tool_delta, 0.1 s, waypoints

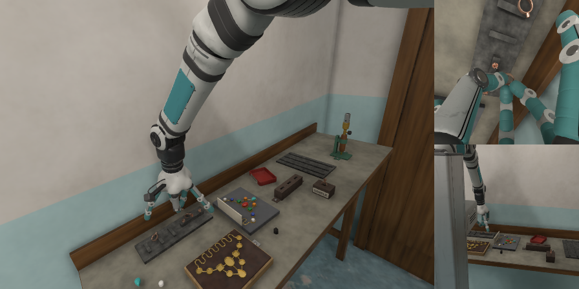R -160 423 519, -8 99 10, -12 -11 99, 6, tips 0 -11 146, 90 -29 145, 7 10 146, -7 8 147, -100 -32 140. Base. Camera 501, -4 40 92, 100 9 0

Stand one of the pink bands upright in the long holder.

R444543473481510512494t500510494i500500500m495494496r506493495l499500500 B500500500
